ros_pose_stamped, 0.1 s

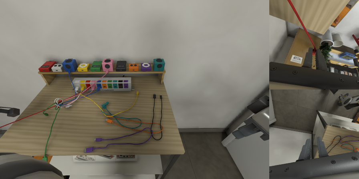R 393 -167 194, 11 14 -98, -78 63 0, 19. L 71 634 105, -33 48 -81, -82 -57 0, 11. Base. Head 25 42. Camera 117 35 504, 67 31 -67, 42 -91 0
right_pose: {position: {x: 0.3926, y: -0.1672, z: 0.1935}, orientation: {x: -0.430, y: 0.898, z: 0.039, w: 0.080}}
right_gripper: {position: 0.0188}
left_pose: {position: {x: 0.0709, y: 0.6337, z: 0.1052}, orientation: {x: -0.843, y: 0.442, z: 0.271, w: 0.142}}
left_gripper: {position: 0.0108}
base: {forward: 0.0000, left: 0.0000, turn_left: 0.000}
head: {pan: 0.435, tilt: 0.734}

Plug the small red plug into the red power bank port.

right_pose: {position: {x: 0.3921, y: -0.1671, z: 0.1939}, orientation: {x: -0.430, y: 0.898, z: 0.039, w: 0.080}}
left_pose: {position: {x: 0.0654, y: 0.6315, z: 0.1086}, orientation: {x: -0.840, y: 0.441, z: 0.281, w: 0.144}}
left_gripper: {position: 0.0000}
